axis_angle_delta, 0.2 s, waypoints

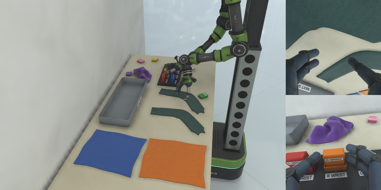R 450 -32 71, 91 -2 -41, -2 -100 0, 51, tips 0 -35 145, 12 34 147, -12 34 146. L 289 300 66, 23 20 -95, -66 75 0, 57, tips 0 38 145, 12 -37 147, -12 -37 146. Base. Camera 151 1810 1080, 22 -80 -55, -97 -23 -4

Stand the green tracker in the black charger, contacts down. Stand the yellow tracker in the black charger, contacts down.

right position: -0.2 -0.1 1.7; gripper: 5.4; thumb: 0.0 -0.2 0.0; index: 0.0 0.2 0.0; middle: 0.0 0.2 0.0
left position: -0.4 -0.4 0.0; gripper: 5.8; thumb: 0.0 0.0 0.0; index: 0.0 -0.1 0.0; middle: 0.0 0.0 0.0
base: 0.0 0.0 0.0
